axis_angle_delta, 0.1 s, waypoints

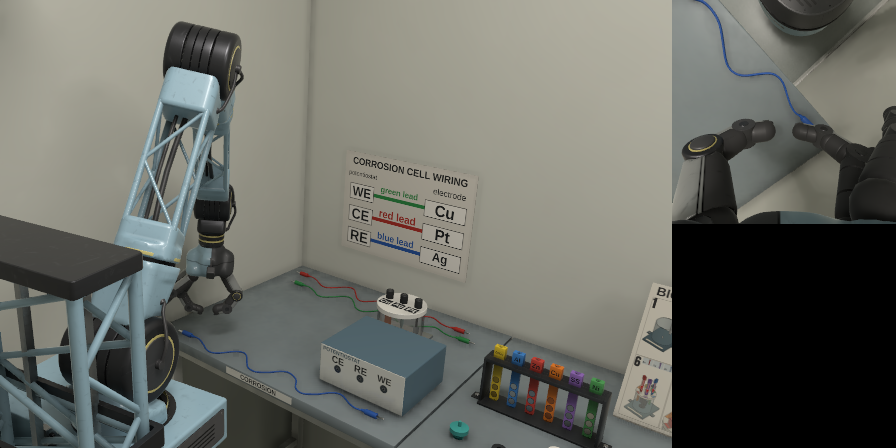R 558 210 881, -6 2 -100, -55 83 5, 20, tips 0 -23 158, 30 124 157, 0 21 160, -30 124 157. Base. Camera -601 -666 1597, 86 40 -31, 44 -90 5

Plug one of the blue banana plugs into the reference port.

position: -0.1 1.2 -0.2; rotation: 0.09 0.07 0.99 13.6; gripper: 2.1; thumb: 0.0 0.0 0.0; index: 0.0 0.0 0.1; middle: 0.0 0.1 0.0; ring: 0.0 0.0 0.1
base: 0.1 0.0 0.0
